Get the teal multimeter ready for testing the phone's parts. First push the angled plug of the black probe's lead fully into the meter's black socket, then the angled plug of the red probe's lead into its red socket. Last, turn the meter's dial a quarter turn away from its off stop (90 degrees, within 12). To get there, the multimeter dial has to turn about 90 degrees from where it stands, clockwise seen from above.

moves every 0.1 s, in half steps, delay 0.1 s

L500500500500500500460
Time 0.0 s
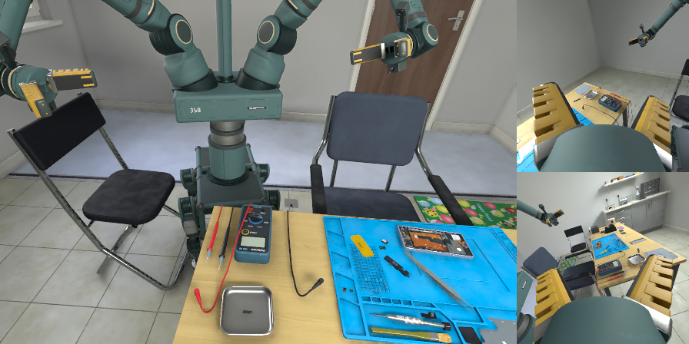C534 R418550385597507477476511403087e386492458 L572536426420507440445534576087e576475506

L499504494503498499460
L495512485506498499460
R504504500500502500500 L488526471510494499460
R513512501501504503500 L483542453516490498460
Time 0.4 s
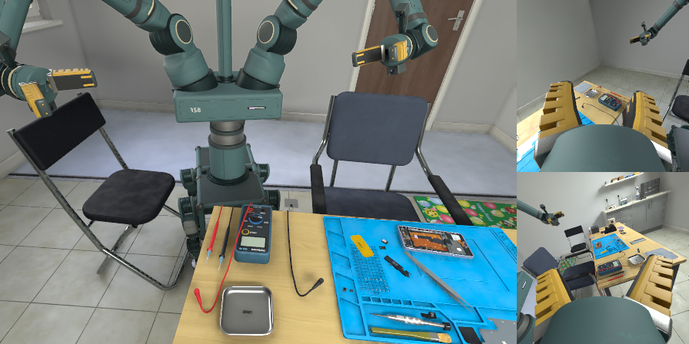C534 R418551385597507477476511403087e386492458 L571538424421509439444532577057e576476506

R529526507501508503500 L478552438519488496474
R544540509501512503500 L476560430522486495500
R557550511500516504500 L474562426524484496500
R565556514500518507500 L472564425525484497500
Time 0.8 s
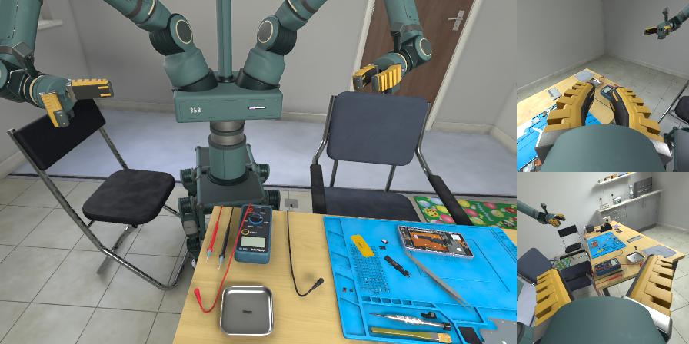C534 R425557387595509470469510406087e387491458 L567550410428520434438521575024e576479497

R565558514502518508500 L474562426524484496500
R565558514501520506500 L474562426525484495500
R565558514501520506500 L474562426525484495500
R567560515500520507500 L472566425525484495500
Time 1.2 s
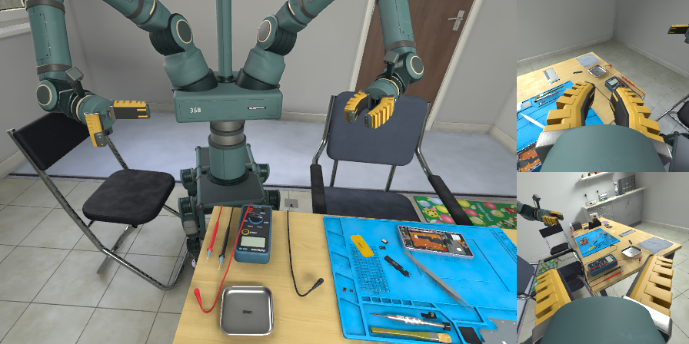C534 R440570390589513456455509411087e389492456 L561564394436535432430509571024e575486485

R564560515502518508500 L475566424525482495500
R566558516502518508500 L473566423527482496500
R567558515500520507500 L473564423525482497500
R566560512500520507500 L473564423524484496500
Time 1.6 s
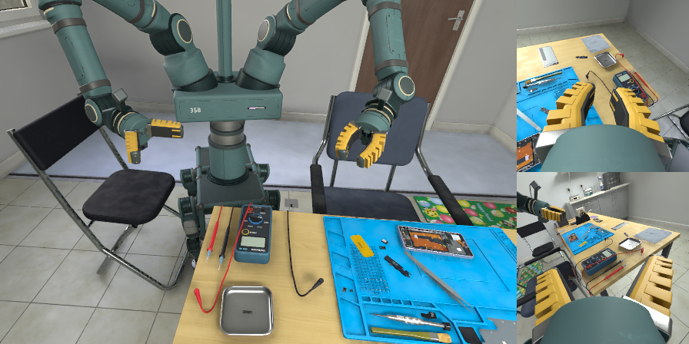C534 R455583393581518444442507419087e391497449 L555579377445550433422498562024e570494471

R565560514500520507500 L475564424525484495500
R565560514501520506500 L472564425525484495500
R567560515501520506500 L472564425525484495500
R565558514500520507500 L477562425524484496500
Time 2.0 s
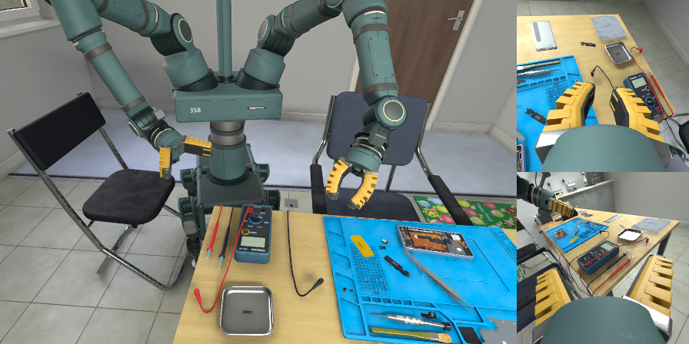C534 R469597396571522433431504428087e399508439 L549593361454563438415490552024e559506456

R564556515500518507500 L476562427524484496500
R556552513501518506500 L476562430522484495500
R544540509501514506500 L477554440519486496500
R532528506501510503500 L480546454514490497500
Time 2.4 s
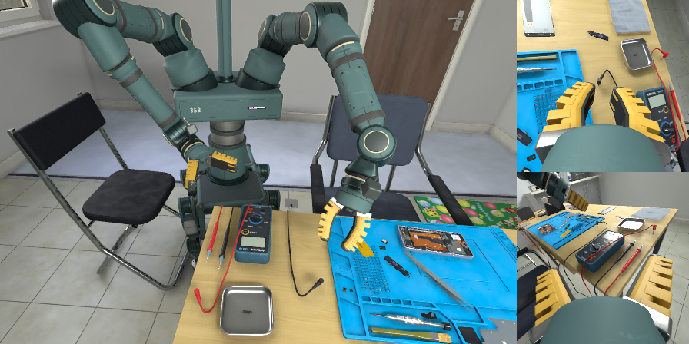C534 R482608399560525424421501438087e411521429 L544606345462575445410484540024e544525443

R517514504 L487534472508494498500
L492522487
R500500500499500502500 L496510495
L499504497
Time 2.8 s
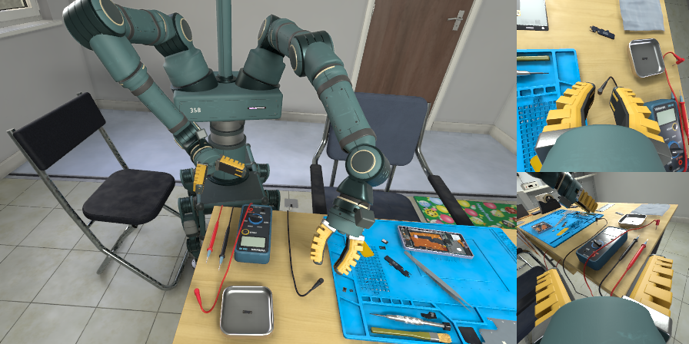C534 R485611400557526422419500441087e416526427 L541613340465578448408483536024e538541440

R500500500 L501502498
hold
hold
L500500500500498500491
L498504499501496498500
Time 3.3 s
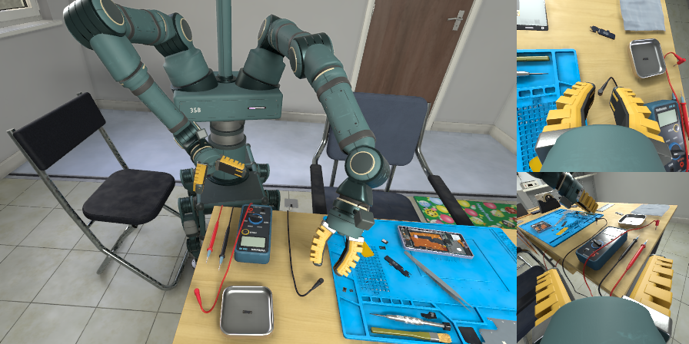C534 R485611400557526422419500441087e417525427 L541613339465578448408483536024e538542440

L497510498503494499500
L496520495506488499500
L494526491508482498500
L491526492508484498500
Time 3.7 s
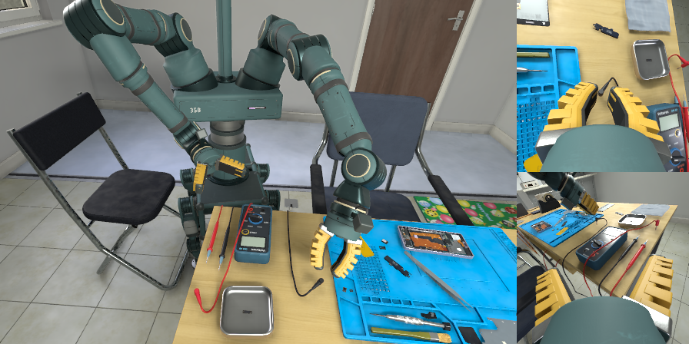C534 R485611400557526422419500441087e417525427 L541615339469580448406483530017e537544440

L493524493506490499500
L496520495503494499500
L496518495
L498510496
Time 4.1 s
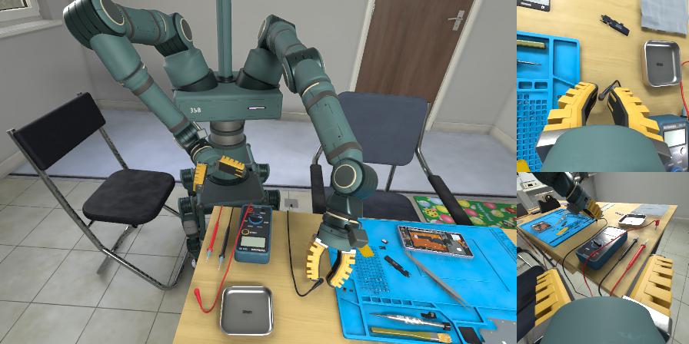C534 R486611400557526422419500441087e417525427 L539621337474582450404482521017e534551439

L499506497
hold
L500502500
L500500500
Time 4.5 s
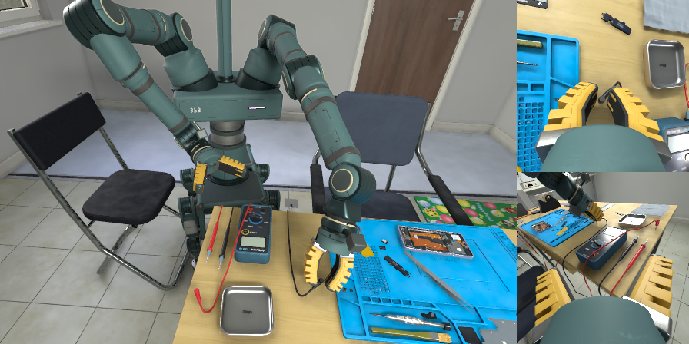C534 R486611400557526422419500441087e417525427 L539622337474582449404482521017e535555440

L500500500500500500483
hold
hold
hold
hold
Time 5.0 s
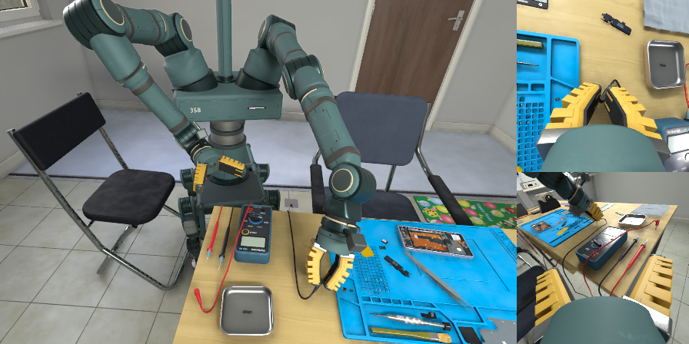C534 R485611400557526422419500441087e417525427 L539622337474582449404482521000e535555440

hold
hold
hold
hold
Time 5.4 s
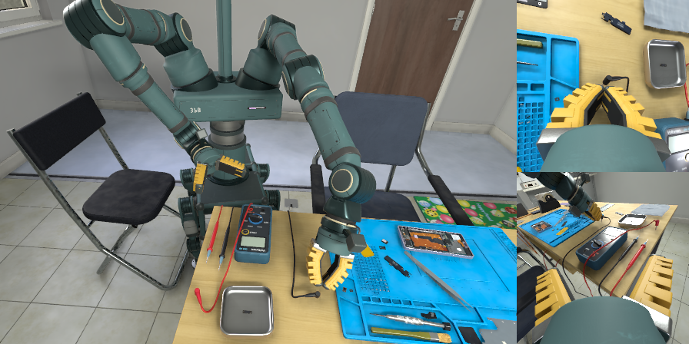C534 R485611400557526422419500441087e417525427 L539622337474582449404482521000e535555440

hold
hold
hold
hold
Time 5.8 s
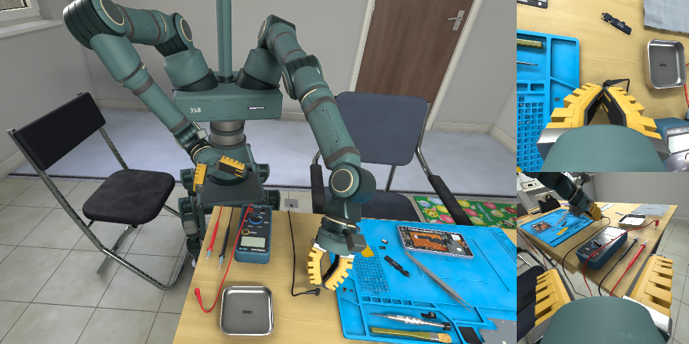C534 R485611400557526422419500441087e417525427 L539622337474582449404482521000e535555440

hold
hold
hold
hold
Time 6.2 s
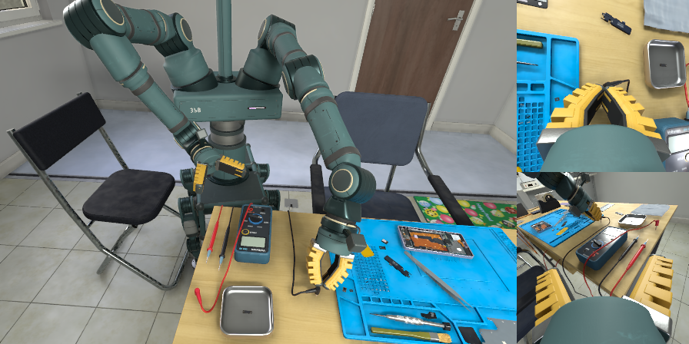C534 R485611400557526422419500441087e417525427 L539622337474582449404482521000e535555440

L501496503
L501490503
L501484503498502499500
L502482504499506494522
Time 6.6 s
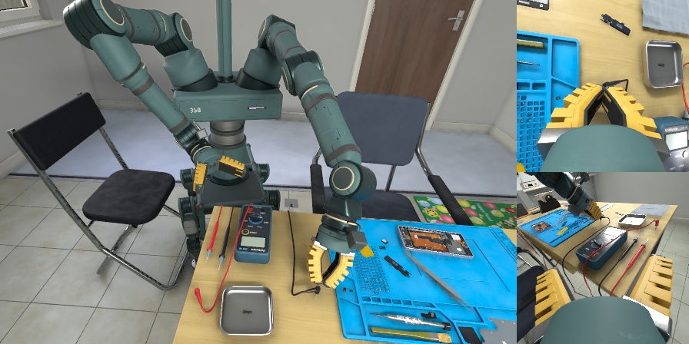C534 R485611400557526422419500441087e417525427 L539621337474582449404482521000e534553439

L500482504498512489500
L498488503498518484500
L497494501496524481500
L496498500495528478500
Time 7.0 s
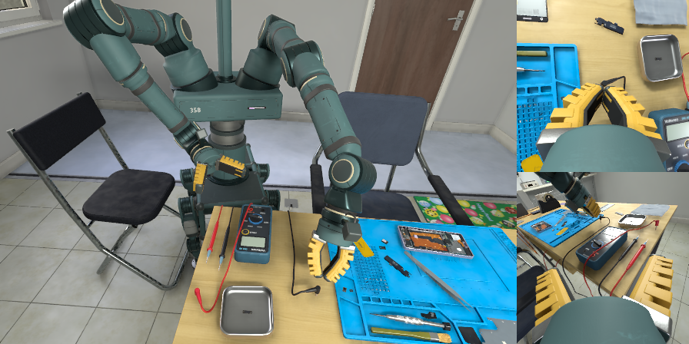C534 R485611400557526422419500441087e417525427 L539618338476584450405492531009e533547439

L494498498495528478500
L494498498495526478500
L496500500496526476500
L497500498496526476500
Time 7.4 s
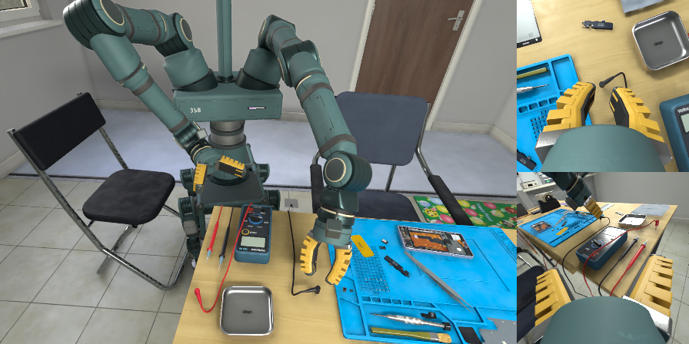C534 R486611400557526422419500441087e417525427 L538617338481585452414509550024e531547439

L497498498495528478500
L496498500495528478500
L494496498496528476500
L494498498496526476500
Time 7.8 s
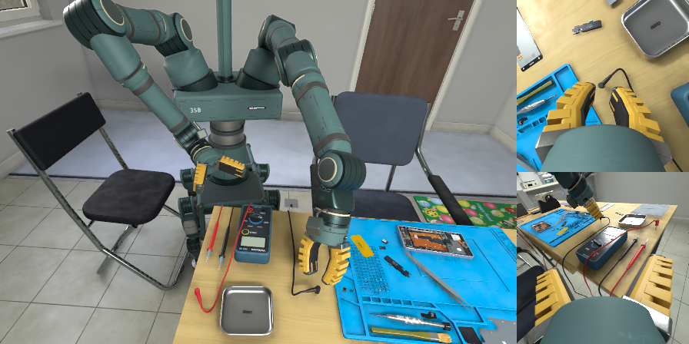C534 R486611400557526422419500441087e417525427 L537617337486587453430525567024e529546439

L496500500495526478500
L497498498495526478500
L494498498497526479500
L494498498495528478500
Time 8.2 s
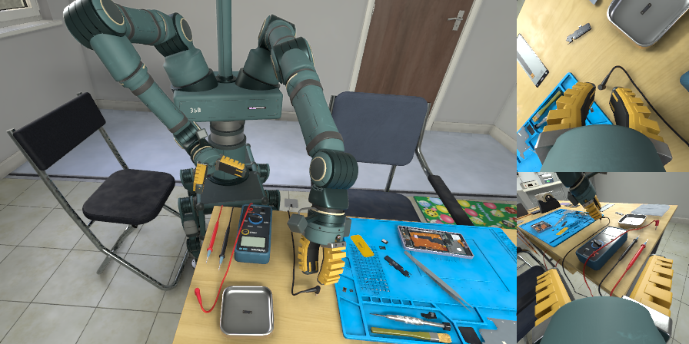C534 R486611400557526422419500441087e417525427 L536617337491587452450538578024e527545438

L497498498495526478500
L497498498497524479500
L496500500498520484500
L497500501498512489500
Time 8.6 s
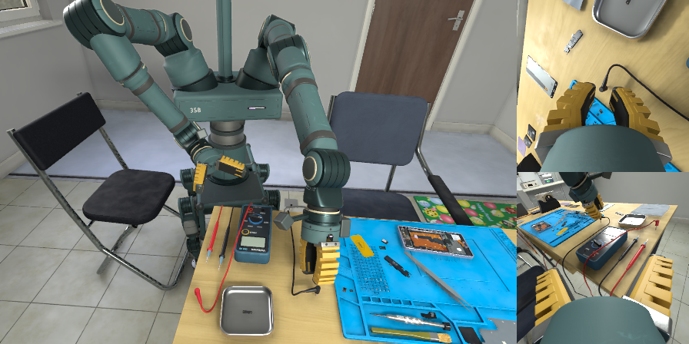C534 R485611400557526422419500441087e417525427 L535616336496587451473546584024e524544438

L500498500499506494500
hold
L500502500
L500502500
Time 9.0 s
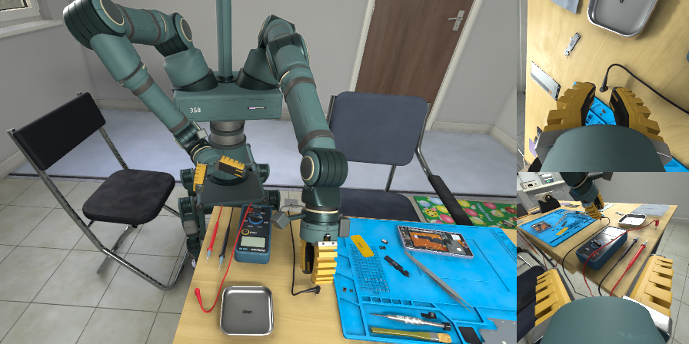C534 R485611400557526422419500441087e417525427 L535616337497587451478548585024e524543438

hold
hold
L500504496498500496492
L500512493497500491500
L501520491496502488500
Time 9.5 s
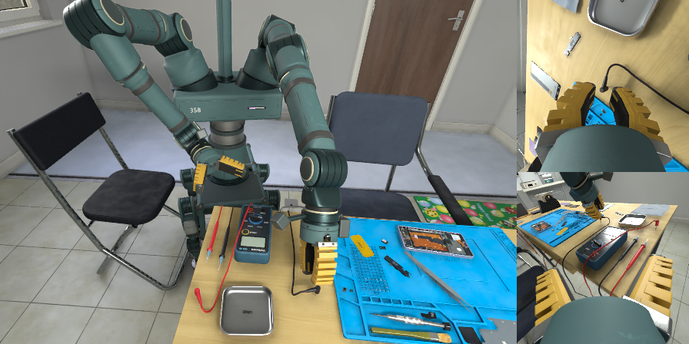C534 R486611400557526422419500441087e417525427 L535616336498587450479548585024e523544438

L500520488497502486500
L501520491498500489500
L500518493
L502516497
